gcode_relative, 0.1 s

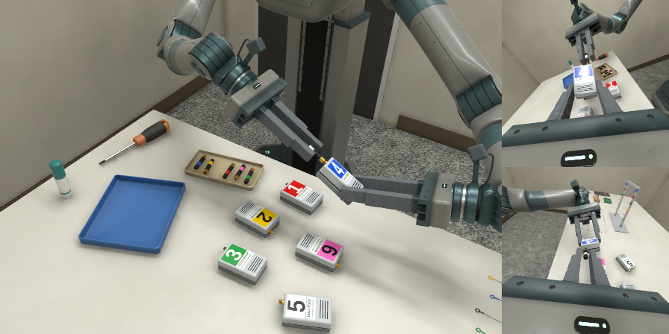R 560 399 176, -7 88 -46, 100 7 0, 18. L 563 495 139, 29 -94 -19, -93 -22 -31, 49. Camera 1135 745 702, -58 -49 -65, -65 76 0

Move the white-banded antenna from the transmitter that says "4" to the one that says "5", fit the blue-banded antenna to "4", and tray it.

T1 G91 G1 X-0.4 Y-0.4 Z-0.6 A-0.1 B0.2 C-0.1 S0.5
T2 G91 G1 X0.0 Y0.0 Z0.0 A0.0 B0.0 C0.0 S39.4
